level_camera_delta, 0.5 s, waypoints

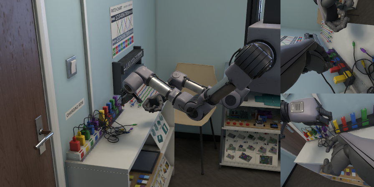R 43 679 1610, -17 48 -86, -95 15 27, 9, tips 16 29 108, 22 64 110, 5 43 74, -11 40 66, -27 38 59. L -106 632 1631, -60 74 31, -45 2 -89, 5, tips 21 -40 124, 21 -54 122, 5 -66 125, -11 -33 67, -26 -32 61. Base. Camera 785, -1 34 94, 100 3 0

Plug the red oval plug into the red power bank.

R501500501500500500501i500500500m500500499r500500500l500500500 L501500501500500500495t504466480i498524486m500500500r500500500l500499500 B537396565
